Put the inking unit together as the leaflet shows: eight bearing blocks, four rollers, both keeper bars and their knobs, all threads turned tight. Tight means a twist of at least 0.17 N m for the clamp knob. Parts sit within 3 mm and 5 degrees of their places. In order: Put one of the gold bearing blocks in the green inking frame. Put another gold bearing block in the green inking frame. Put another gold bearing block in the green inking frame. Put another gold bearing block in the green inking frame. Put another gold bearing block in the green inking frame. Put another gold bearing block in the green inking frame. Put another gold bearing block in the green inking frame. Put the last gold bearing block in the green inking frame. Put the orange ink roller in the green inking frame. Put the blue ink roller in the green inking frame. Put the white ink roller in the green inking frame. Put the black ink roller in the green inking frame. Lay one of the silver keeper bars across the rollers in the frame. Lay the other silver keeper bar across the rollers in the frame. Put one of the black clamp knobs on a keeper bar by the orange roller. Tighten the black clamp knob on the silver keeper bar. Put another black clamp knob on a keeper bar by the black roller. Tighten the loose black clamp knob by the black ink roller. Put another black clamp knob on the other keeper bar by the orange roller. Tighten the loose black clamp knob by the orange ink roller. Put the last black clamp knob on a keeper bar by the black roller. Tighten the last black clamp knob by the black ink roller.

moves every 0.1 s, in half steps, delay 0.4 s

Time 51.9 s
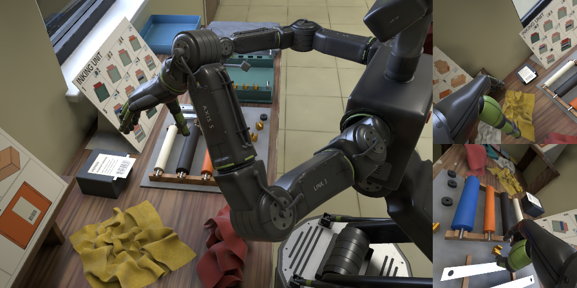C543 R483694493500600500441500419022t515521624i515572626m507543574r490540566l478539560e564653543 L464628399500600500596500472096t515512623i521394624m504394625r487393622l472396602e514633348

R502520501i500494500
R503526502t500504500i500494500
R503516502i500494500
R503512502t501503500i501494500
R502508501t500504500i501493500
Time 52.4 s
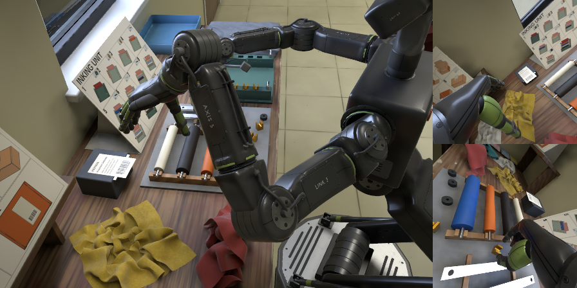C543 R484696493500600500441500419016t515524624i515568626m507543574r490540566l478539560e564652543 L464628399500600500596500472096t515512623i521394624m504394625r487393622l472396602e515633347

R502504501t500504500i501494500
Rt500499500i500498499
Rt500506498i501493497r500500499l501500499
Rt501513497i502487495m500500497r500500497l501500497
Rt502518495i503483494
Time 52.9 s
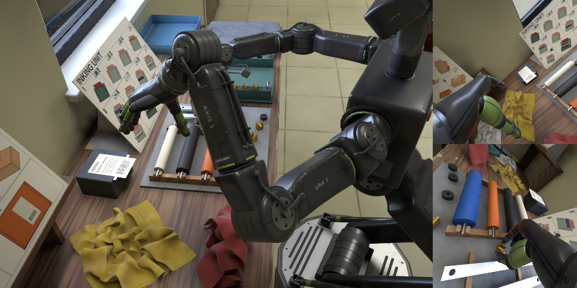C543 R484700493500600500441500419009t515528624i516560626m507543574r490540566l478539560e565656543 L464628399500600500596500472096t515512623i521394624m504394625r487393622l472396602e515633347

Rm500500497r500500497
R503484499500504500500t502517495i503483494m500500497r500500497l501500497
R503464502501510498500m500500497
R505440512502516497500m500500497r500500497
R510422527500522496500m500500497r500501497l500500498
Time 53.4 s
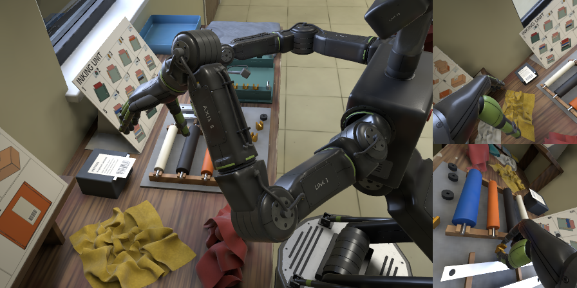C543 R484700493500600500441500419007t515529624i516558625m507544571r490540563l479539557e565656543 L464628399500600500596500472096t515512623i521394624m504394625r487393622l472396602e515633347

R516424548499524495500e520450525
R525442572499524495500m500500497r500501497l500501498 Le500502500
R530466589499526495500
R532488597500526493500m500500497r500501498l500501498e545490542
R531490599499524495500e544488539
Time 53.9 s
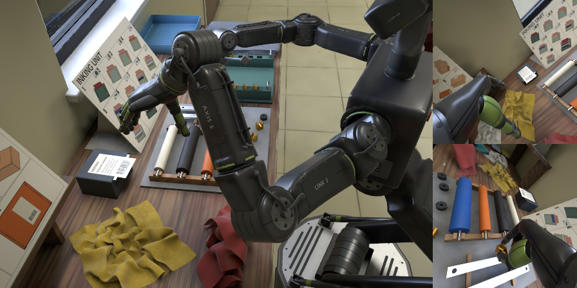C543 R485687497503600500431502428007t515529624i516558626m507544567r490540559l479539554e566649545 L464628399500600500596500472096t515512623i521394624m504394625r487393622l472396602e515633347

R531496599499524495500e550496538
R532498597499524495500m500501499r499501499l500501499e545500533
R532498600499524495500e543500530
R532498600499524495500e541500526
R532498600497526494500e538498522
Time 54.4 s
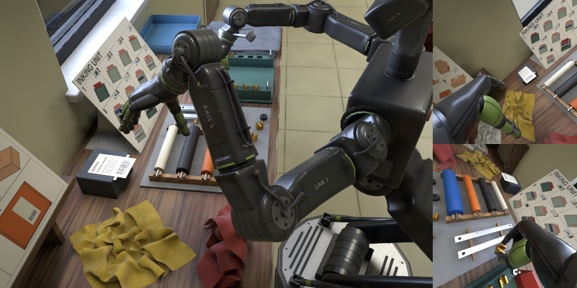C543 R492681521508600497416505446007t515529624i516558626m507544564r490541557l479541551e578643557 L464628399500600500596500472096t515512623i521394624m504394625r487393622l472396602e514633347

R532498600496526495500e539498520
R532498600498524496500
R531496599498524496500
R531498599498524496500
R532500600498524496500
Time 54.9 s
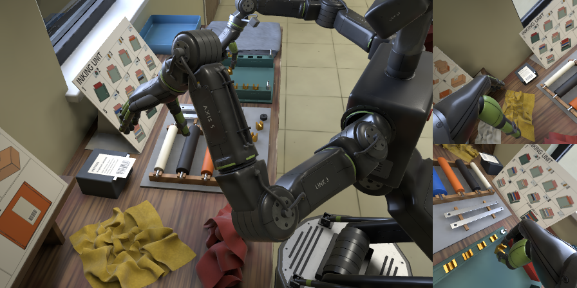C543 R501681548512599492406509467007t515529624i516558626m507545563r490542556l478541551e590643565 L464628399500600500596500472096t515512623i521394624m504394625r487393622l472396602e515633347

R532502600498524496500
R530508591496524495500
R526518582496526495500e502502501
R521524560496526495500e506500501
R512524535498524496500
